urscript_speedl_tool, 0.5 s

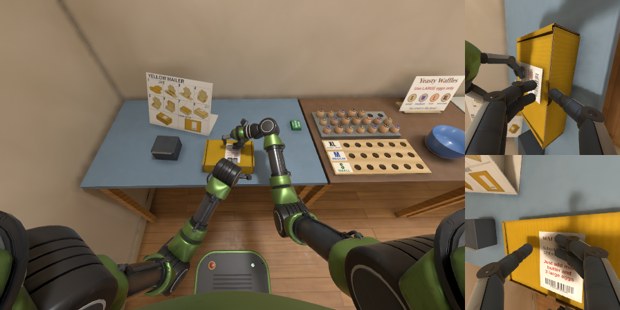R -12 669 532, -44 87 23, 89 45 1, 34, tips 0 -24 146, 12 27 148, -12 26 145. L 3 675 408, 10 59 80, -5 81 -59, 19, tips 0 19 145, 12 -17 146, -12 -17 146. Base. Camera 1592, 0 82 57, 100 0 0

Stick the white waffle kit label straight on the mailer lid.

speedl(in_tool([0.055, 0.013, 0.031, 0.00, 0.00, 0.00]), a=5) # right
rq_move(159) # right
set_thumb([0.000, 0.000, 0.000]) # right
set_index([0.000, -0.011, -0.003]) # right
set_middle([0.000, -0.016, 0.005]) # right
speedl(in_tool([0.003, 0.074, 0.038, 0.00, -0.09, -0.04]), a=5) # left
rq_move(216) # left
set_thumb([0.000, 0.000, 0.000]) # left
set_index([0.000, 0.000, 0.000]) # left
set_middle([0.000, 0.000, 0.000]) # left
set_base([0.000, 0.000, 0.000])
